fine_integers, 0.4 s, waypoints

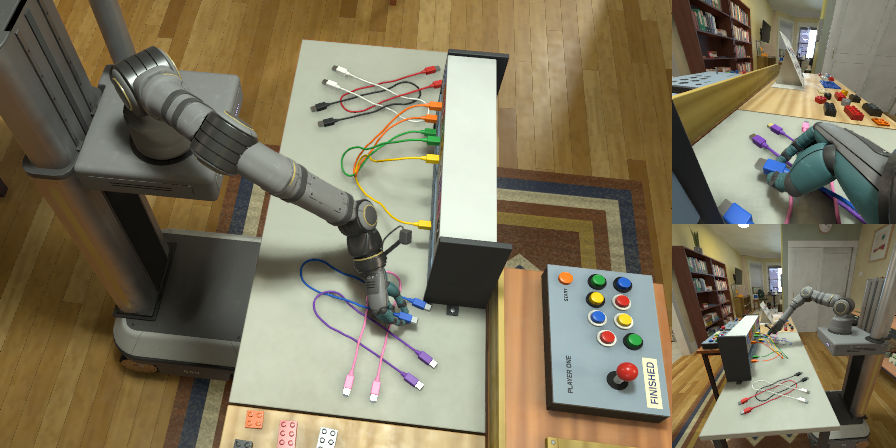R 561 -280 36, 64 -13 -76, -20 -98 0, 4, tips 13 27 104, 13 51 105, 6 37 56. Base. Camera 491 -824 1262, -6 51 -86, 99 12 0
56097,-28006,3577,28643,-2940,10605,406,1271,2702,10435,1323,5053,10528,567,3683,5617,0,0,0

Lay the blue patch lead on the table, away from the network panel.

52783,-21976,13662,28798,-2468,10579,0,1467,3404,10233,1409,4439,10345,560,3672,5650,5,3,1
